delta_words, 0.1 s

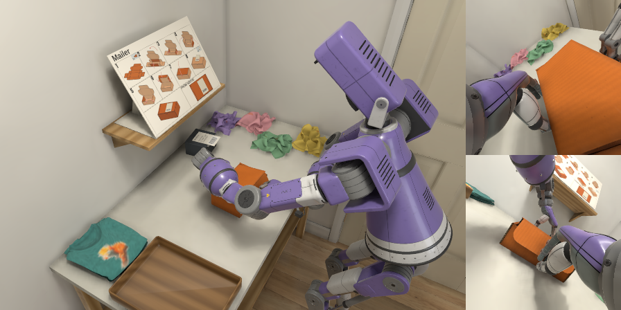R 128 1052 997, -49 82 29, -70 -57 43, 2, tips 15 37 124, 21 54 125, 4 54 124, -13 57 122. L -34 1042 1088, 2 100 3, -48 3 -88, 60, tips 14 -9 124, 20 -85 125, 4 -84 126, -12 -85 122. Base. Camera 1875, 0 64 77, 100 -1 0

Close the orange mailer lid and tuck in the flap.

R left 10 up 13 away 7 tipaway 0 open 5t500499500i501503501m499508503r500500500 L right 1 down 1 near 1 tipaway 0 close 1t502500500i501500500r500500500 B500500500
